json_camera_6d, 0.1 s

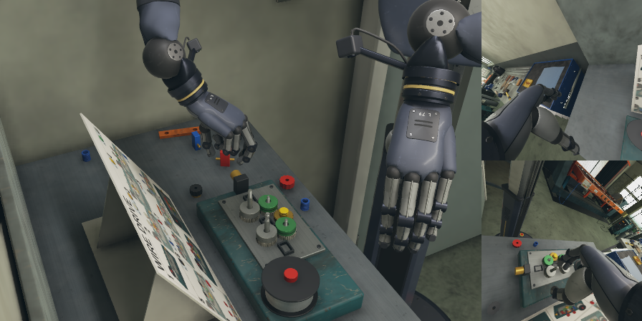R -27 -14 1102, -1 79 62, 97 17 -19, 43, tips 15 18 124, 24 76 125, 6 76 125, -10 40 66, -21 39 59. L 192 58 734, 0 78 62, 26 -60 76, 96, tips 15 12 123, 21 -106 124, 4 -106 125, -13 -107 122, -28 -104 102. Camera 1739, 0 -78 -62
{"right": {"position": [-0.027, -0.014, 1.102], "rotation": [0.255, -0.595, 0.762, 0.967, 0.166, -0.194], "gripper": 0.043, "thumb": [0.015, 0.018, 0.124], "index": [0.024, 0.076, 0.125], "middle": [0.006, 0.076, 0.125], "ring": [-0.010, 0.040, 0.066], "little": [-0.021, 0.039, 0.059]}, "left": {"position": [0.192, 0.058, 0.734], "rotation": [-0.966, -0.164, 0.201, 0.259, -0.599, 0.758], "gripper": 0.096, "thumb": [0.015, 0.012, 0.123], "index": [0.021, -0.106, 0.124], "middle": [0.004, -0.106, 0.125], "ring": [-0.013, -0.107, 0.122], "little": [-0.028, -0.104, 0.102]}}

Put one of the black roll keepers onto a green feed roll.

{"right": {"position": [-0.053, -0.020, 1.139], "rotation": [0.101, -0.620, 0.778, 0.995, 0.068, -0.074], "gripper": 0.043, "thumb": [0.015, 0.017, 0.124], "index": [0.024, 0.075, 0.125], "middle": [0.006, 0.075, 0.125], "ring": [-0.010, 0.040, 0.066], "little": [-0.021, 0.039, 0.059]}, "left": {"position": [0.192, 0.059, 0.734], "rotation": [-0.966, -0.163, 0.201, 0.259, -0.599, 0.758], "gripper": 0.096, "thumb": [0.015, 0.012, 0.123], "index": [0.021, -0.106, 0.124], "middle": [0.004, -0.106, 0.125], "ring": [-0.013, -0.107, 0.122], "little": [-0.028, -0.104, 0.102]}}
